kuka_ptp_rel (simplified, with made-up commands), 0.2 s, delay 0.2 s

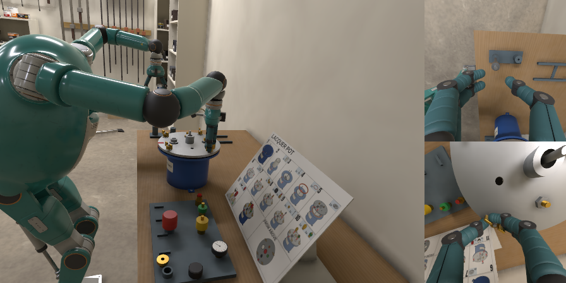R joints 90 50 -58 86 -98 97 164, 554 -155 184, 1 0 -100, 34 94 1, 10, tips 0 -18 145, 12 -3 140, -12 20 149. L joints 94 108 -75 115 -75 83 28, 395 423 248, 1 0 -100, 100 -1 1, 34, tips 0 26 145, 12 -25 147, -12 -25 146. Torso joints 435. Base. Camera 296 -1024 561, 27 89 -37, 96 -26 9

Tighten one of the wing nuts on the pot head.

R: PTP_REL {A1 1.84, A2 -0.06, A3 0.47, A4 1.51, A5 1.68, A6 1.96, A7 -5.73}
R: GRIP(26.0)
R: SET_thumb({thumb_x 0.0, thumb_y -6.7, thumb_z 0.3})
R: SET_index({index_x 0.0, index_y 14.5, index_z 3.8})
R: SET_middle({middle_x 0.0, middle_y 4.3, middle_z -1.5})
L: PTP_REL {A1 0.01, A2 -0.10, A3 0.01, A4 -0.07, A5 -0.02, A6 0.04, A7 0.03}
L: GRIP(34.0)
